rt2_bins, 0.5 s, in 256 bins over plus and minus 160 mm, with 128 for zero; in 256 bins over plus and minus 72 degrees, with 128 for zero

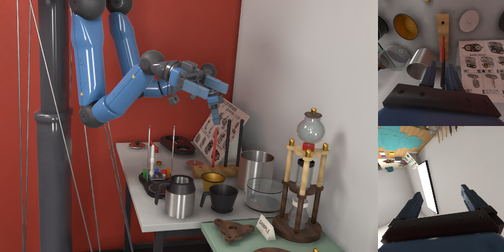R 509 -463 545, 85 -49 -21, 50 87 0, 94. L 524 251 268, 25 2 -97, -9 100 0, 27. Base. Camera 522 -1654 781, -6 96 -28, 99 8 7

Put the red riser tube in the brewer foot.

0 128 128 128 128 128 128 0 130 129 128 128 128 128 181 128 128 128
